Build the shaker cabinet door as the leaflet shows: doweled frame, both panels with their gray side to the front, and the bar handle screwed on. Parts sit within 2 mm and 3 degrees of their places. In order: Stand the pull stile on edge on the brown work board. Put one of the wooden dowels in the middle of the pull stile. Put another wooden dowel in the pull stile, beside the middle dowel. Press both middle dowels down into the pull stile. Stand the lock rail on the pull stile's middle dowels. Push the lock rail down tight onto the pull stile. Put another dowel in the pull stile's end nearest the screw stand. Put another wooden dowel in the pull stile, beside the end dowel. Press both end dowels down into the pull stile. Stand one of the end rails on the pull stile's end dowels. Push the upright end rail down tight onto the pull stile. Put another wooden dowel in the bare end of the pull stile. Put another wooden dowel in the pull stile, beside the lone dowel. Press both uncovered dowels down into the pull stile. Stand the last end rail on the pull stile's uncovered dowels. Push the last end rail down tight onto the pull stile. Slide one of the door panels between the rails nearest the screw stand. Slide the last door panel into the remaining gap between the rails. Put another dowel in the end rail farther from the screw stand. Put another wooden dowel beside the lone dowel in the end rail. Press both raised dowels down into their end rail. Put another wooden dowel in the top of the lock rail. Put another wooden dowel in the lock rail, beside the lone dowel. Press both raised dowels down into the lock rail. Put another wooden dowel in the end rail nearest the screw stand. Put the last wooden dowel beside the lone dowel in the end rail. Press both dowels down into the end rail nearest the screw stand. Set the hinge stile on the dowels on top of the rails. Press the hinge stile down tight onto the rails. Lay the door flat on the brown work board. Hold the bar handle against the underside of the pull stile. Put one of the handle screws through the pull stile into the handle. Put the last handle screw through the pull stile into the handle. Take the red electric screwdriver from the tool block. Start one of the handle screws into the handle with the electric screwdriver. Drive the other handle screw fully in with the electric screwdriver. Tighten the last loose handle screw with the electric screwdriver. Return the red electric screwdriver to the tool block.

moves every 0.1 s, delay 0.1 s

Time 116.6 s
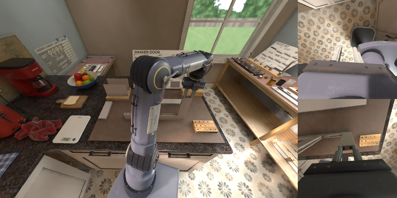C544 R562605364500600500600500497032e502536316 L420619171500600500530500596036e494549149 E427545

hold
hold
hold
R499526502
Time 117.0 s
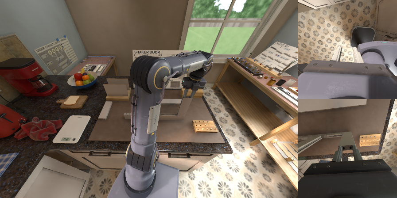C544 R562606364500600500600500497032e502536316 L420619171500600500530500596036e495550149 E427545

R499531502
R499532502
R501502503500500500500
hold
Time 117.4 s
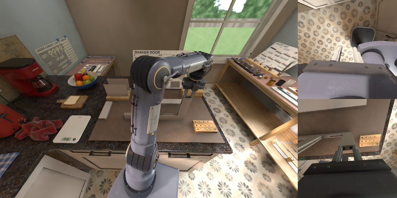C544 R562606364500600501600500497032e502536317 L420620171500600500530500596036e495549149 E427545

hold
hold
hold
R500502500
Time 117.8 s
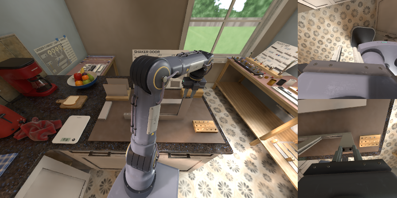C544 R562605364500600501600500497032e501536315 L420619170500600500530500596036e494550148 E427545

hold
hold
hold
R500494500
R501486499
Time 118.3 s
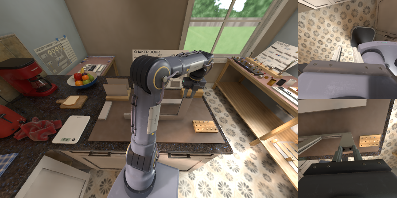C544 R562606364500600501600500497032e501536315 L420619170500600500530500596036e494549148 E427545

R505473492502500496500
R512468484505499492500
R525476477508500491500
R537492474508502492486
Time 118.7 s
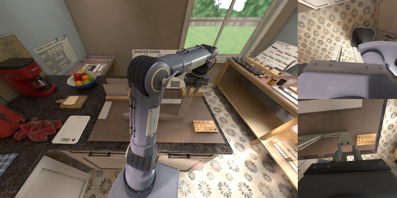C544 R564597360505600504600495497032e500534309 L420619170500600500530500596036e494549148 E427545

R542510477506503496500
R542522482504502499500
R540534487502502502500
R535540491501502503500
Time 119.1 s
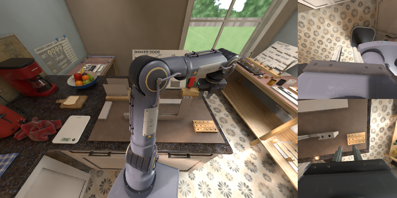C544 R580599351512598513599489494032e501536314 L420619170500600500530500596036e494549148 E427545

R529545495499501503500
R522548498498500503500
R515550501496500503500
R511552503495499503500
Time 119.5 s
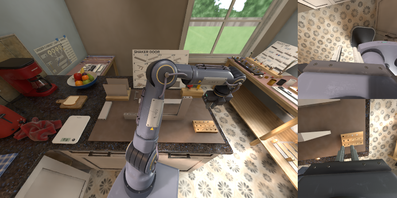C544 R592617348507599512600494492018e512546330 L420619170500600500530500596036e494549148 E427545

R505553506494498503500
R501551507494498503500
R499550508495498502500
R499543506496498501500
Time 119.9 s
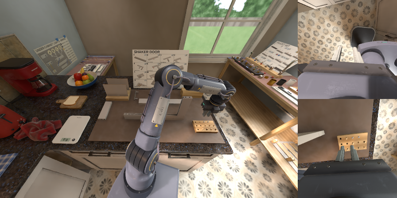C544 R596639350502600504600499495018e521556340 L420619170500600500530500596036e494549148 E427545

R498533504497499501500
R498522501
R499510500
R499502499
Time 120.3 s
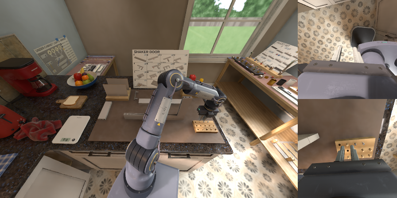C544 R595654352500600499600500496018e524563345 L420619170500600500530500596036e494549148 E427545

hold
hold
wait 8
R499504500
R499509500501499500500
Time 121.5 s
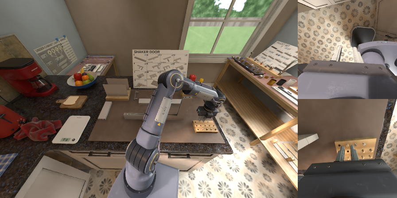C544 R595654352500600500600500496018e524564345 L420619170500600500530500596036e494549148 E427545

R499512500
R500511499
R499507499
hold
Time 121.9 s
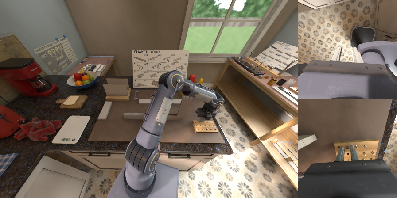C544 R595659352500600500600500497018e526565346 L420619170500600500530500596036e494549148 E427545

hold
R500499500500500500482
hold
hold
